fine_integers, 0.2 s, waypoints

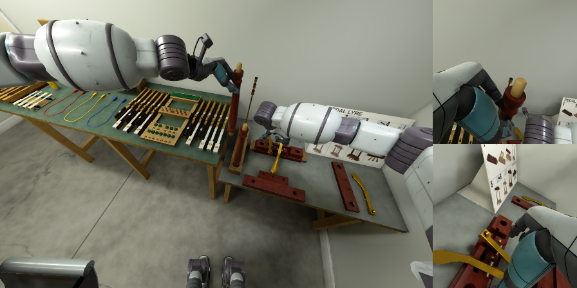R 668 -311 138, 12 1 -99, -20 -98 -3, 85, tips 21 -14 152, 22 129 153, 9 54 93. L 657 -52 477, -6 -73 -68, -100 7 1, 9, tips 22 -38 153, 23 -80 154, 9 -56 79. Base. Camera 156 3 789, 59 2 -81, 3 -100 0
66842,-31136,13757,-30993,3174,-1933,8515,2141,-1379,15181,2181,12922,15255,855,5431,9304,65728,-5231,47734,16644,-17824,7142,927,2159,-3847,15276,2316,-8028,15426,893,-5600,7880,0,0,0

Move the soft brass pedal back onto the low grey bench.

65212,-30522,13521,-30055,5601,-2534,6222,2150,151,15342,2185,10801,15428,857,5445,9248,65714,-5218,47794,16492,-17859,7127,0,2577,-6255,14470,2701,-5619,14574,894,-5612,7885,-52,-37,7
